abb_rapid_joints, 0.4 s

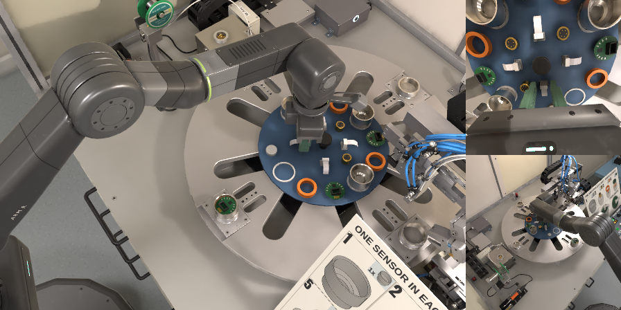R joints -12 69 31 0 79 35, 790 86 29, 0 0 -100, -39 -92 0, 27. Torso joints 493. Base. Camera 479 -371 877, 16 48 -86, 93 -36 -3
MoveAbsJ [-11.8,69.5,31.3,0.0,79.1,34.9], vmax, fine, tool0;
g_MoveTo 27.1;
Set_torso [492.7];
Set_base [0.0,0.0,0.0];

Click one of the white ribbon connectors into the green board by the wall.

MoveAbsJ [-11.9,69.5,31.4,-0.5,79.1,35.2], vmax, fine, tool0;
g_MoveTo 0.0;
Set_base [0.1,0.0,0.0];
